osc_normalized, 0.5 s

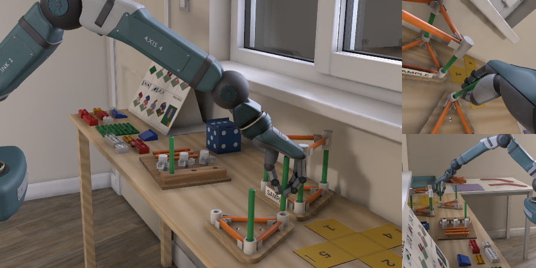R 686 -217 845, 0 0 -100, 93 -36 0, 2, tips 15 38 124, 24 57 125, 6 54 125. Base. Camera 285 -1147 1248, 23 93 -28, 97 -23 0

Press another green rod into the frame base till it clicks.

[-0.003, -0.007, -0.198, -0.004, -0.050, -0.024, 1.00, 0.000, 0.000, 0.000, 0.000, 0.000, 0.000, 0.000, 0.000, 0.000, 0.000, 0.000, 0.000]
